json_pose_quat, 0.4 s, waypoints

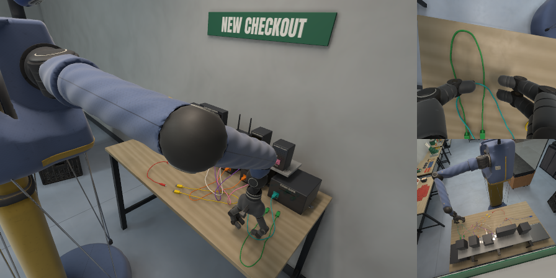R 474 -767 52, -1 0 -100, -5 100 0, 40, tips 0 -32 159, 15 31 160, -15 31 160. Base. Camera -145 -1050 787, 68 58 -45, 67 -74 6
{"arm": {"position": [0.474, -0.767, 0.052], "rotation": [0.004, 0.026, -1.000, 0.001], "gripper": 0.040, "thumb": [0.000, -0.032, 0.159], "index": [0.015, 0.031, 0.160], "middle": [-0.015, 0.031, 0.160]}, "base": [0.000, 0.000, 0.000]}

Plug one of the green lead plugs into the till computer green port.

{"arm": {"position": [0.475, -0.768, 0.044], "rotation": [0.000, 0.026, -1.000, 0.002]}}
